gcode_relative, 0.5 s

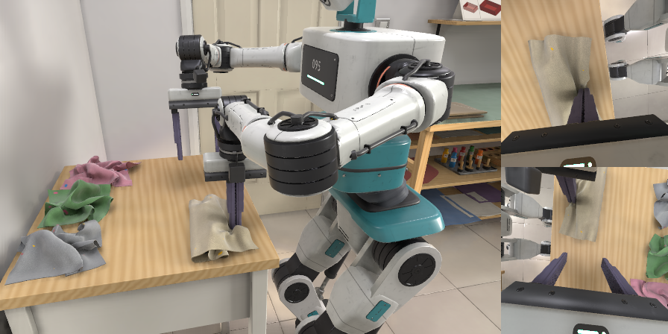R 414 -93 912, 0 17 -98, 100 -4 -1, 85. L 354 94 813, 1 0 -100, -100 4 -1, 2. Base. Camera 470 790 1270, -19 -89 -41, -98 21 0

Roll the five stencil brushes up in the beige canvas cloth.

T2 G91 G1 X3.0 Y0.1 Z18.0 A0.0 B0.0 C0.0 S0.0
